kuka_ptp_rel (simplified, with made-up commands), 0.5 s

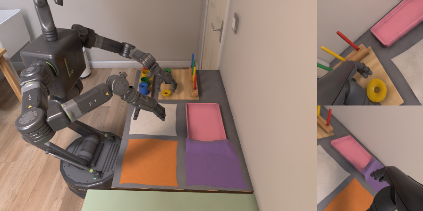R joints 99 61 -86 106 76 -66 33, 531 -263 212, 0 0 -100, 97 26 0, 96, tips 15 -12 123, 21 106 124, 4 106 125, -13 107 122, -28 104 102. L joints 56 31 -56 99 28 -84 57, 559 142 46, 0 0 -100, -100 -8 0, 72, tips 15 -4 125, 24 -91 126, 7 -91 125, -10 -40 65, -21 -39 59. Torso joints 252. Base. Camera 696 -934 891, -13 73 -67, 99 14 -4

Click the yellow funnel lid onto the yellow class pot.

L: PTP_REL {A1 -1.58, A2 -0.26, A3 -0.58, A4 -1.04, A5 -1.51, A6 1.94, A7 0.36}
L: GRIP(71.5)
L: SET_thumb({thumb_x -0.1, thumb_y 1.6, thumb_z -0.1})
L: SET_index({index_x 0.0, index_y 1.5, index_z 0.0})
L: SET_middle({middle_x -0.1, middle_y 0.4, middle_z 0.0})
L: SET_ring({ring_x 0.3, ring_y -0.1, ring_z 1.1})
